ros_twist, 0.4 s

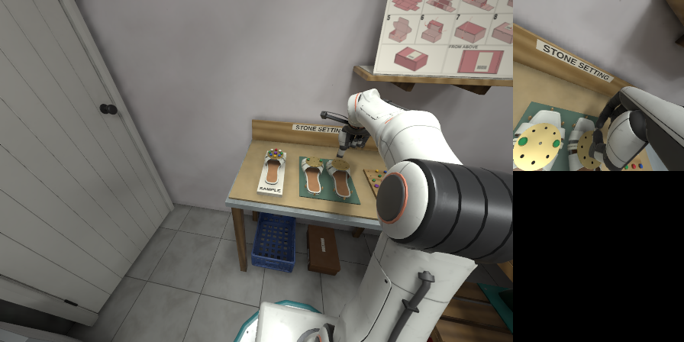R 728 -89 927, 0 0 -100, 92 -39 0, 0, tips 24 51 155, 27 78 157, 9 63 92, -14 59 82, -31 59 74. Base. Camera 25 171 1364, 76 14 -64, 18 -98 0

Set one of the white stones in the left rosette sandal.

twist: {linear: {x: -0.008, y: 0.164, z: -0.029}, angular: {x: 0.00, y: 0.00, z: 0.00}}
gripper: {position: 0.000}
thumb: {thumb_x: 0.000, thumb_y: 0.000, thumb_z: 0.000}
index: {index_x: 0.000, index_y: 0.000, index_z: 0.000}
middle: {middle_x: 0.000, middle_y: 0.000, middle_z: 0.000}
ring: {ring_x: 0.000, ring_y: 0.000, ring_z: 0.000}
little: {little_x: 0.000, little_y: 0.000, little_z: 0.000}
cmd_vel: {linear: {x: 0.000, y: 0.000}, angular: {z: 0.000}}
